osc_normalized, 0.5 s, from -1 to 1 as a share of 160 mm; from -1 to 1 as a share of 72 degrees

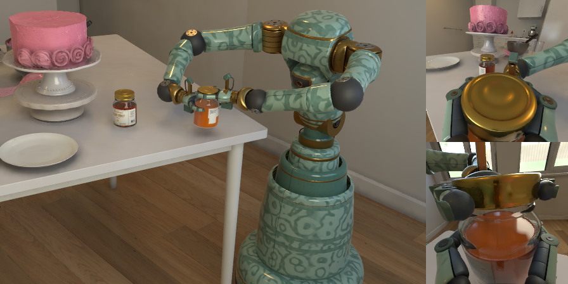R 445 -74 846, -9 100 0, 100 9 0, 57, tips 0 -33 95, 0 36 96. L 460 -106 887, 45 -89 1, -89 -45 0, 34, tips 0 27 95, 0 -18 95. Camera 1499 995 1438, -64 -64 -42, -72 69 5

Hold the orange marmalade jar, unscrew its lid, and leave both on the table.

[0.000, 0.000, 0.000, 0.000, 0.000, 0.000, -0.02, 0.000, 0.000, 0.000, 0.000, 0.000, 0.000, -0.009, 0.013, 0.002, 0.000, 0.000, 0.000, 0.11, 0.000, 0.217, 0.072, 0.000, -0.256, 0.187]
